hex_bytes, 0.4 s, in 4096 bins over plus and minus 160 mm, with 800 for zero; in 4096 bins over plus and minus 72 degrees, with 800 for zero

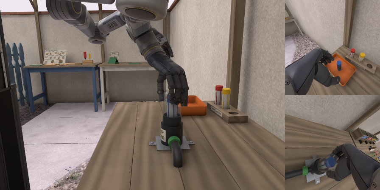R 85 155 651, -1 100 -1, 76 0 -65, 45, tips 11 16 124, 22 78 126, 3 74 126, -13 68 122, -28 70 109. L 108 42 976, 44 87 -21, -43 0 -90, 56, tips 15 -12 124, 21 -82 125, 4 -82 125, -12 -83 122, -27 -85 109. Base. Camera 1156, 0 22 98, 100 2 0

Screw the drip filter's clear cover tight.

8127FB6BC8028107806A67E176D7FF80087E80180586F80680086A8007FF86A8007FD7F48058008008006BF800800800800800800800800800800800800800800800800800800
